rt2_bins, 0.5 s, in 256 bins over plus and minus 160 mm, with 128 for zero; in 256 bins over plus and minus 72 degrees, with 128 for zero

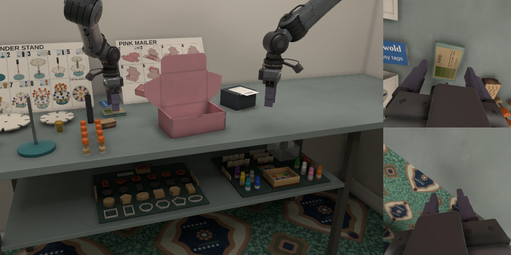R 85 -292 122, 0 0 -100, 77 -64 0, 40. L 452 225 44, 0 0 -100, -99 -10 0, 80. Base. Camera -996 374 522, 88 -30 -38, -32 -95 1

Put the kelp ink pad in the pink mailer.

0 128 128 128 128 128 128 146 129 128 104 128 128 128 37 128 128 128
